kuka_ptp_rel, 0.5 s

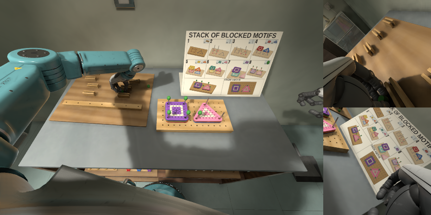R joints 79 71 -76 70 123 -56 -60, 556 -452 121, 8 9 -99, 71 69 12, 9, tips 18 30 107, 18 64 107, 7 43 74. L joints 87 33 -98 74 61 -102 144, 549 330 27, 0 0 -100, 17 -99 0, 8, tips 16 -35 124, 24 -58 125, 7 -57 125. Torso joints 257. Base. Head 14 55. Camera 158 17 521, 56 14 -82, 24 -97 0

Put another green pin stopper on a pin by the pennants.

R: PTP_REL {A1 0.09, A2 0.04, A3 0.02, A4 0.05, A5 -0.04, A6 -0.06, A7 0.07}
R: GRIP(9.5)
L: PTP_REL {A1 5.31, A2 0.72, A3 -0.50, A4 8.08, A5 1.28, A6 -3.37, A7 -1.85}
L: GRIP(0.0)
